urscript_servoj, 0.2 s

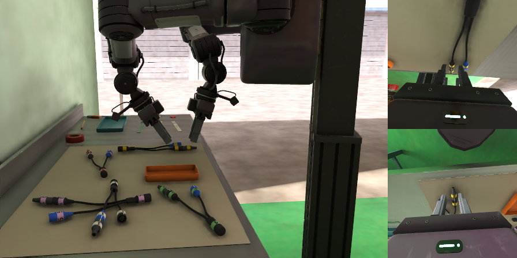R joints 87 25 -112 137 -76 -36 1, 289 -63 865, 28 11 -95, -34 94 1, 29. L joints 87 11 -108 82 -70 33 2, 366 -30 865, -52 -20 -83, 34 -94 1, 29. Torso joints 728. Base. Camera 39 1026 1136, 22 -95 -22, -97 -22 0
servoj([1.5232, 0.4323, -1.9490, 2.3976, -1.3242, -0.6280, 0.0170]) # right
rq_move(188) # right
servoj([1.5138, 0.1948, -1.8771, 1.4380, -1.2199, 0.5710, 0.0281]) # left
rq_move(189) # left
set_torso([0.728])
set_base([0.000, 0.000, 0.0000])

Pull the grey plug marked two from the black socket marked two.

servoj([1.5358, 0.4239, -1.9583, 2.3950, -1.3155, -0.6130, 0.0139]) # right
servoj([1.5181, 0.1917, -1.8857, 1.4428, -1.2111, 0.5780, 0.0512]) # left
set_base([0.000, 0.000, 0.0002])
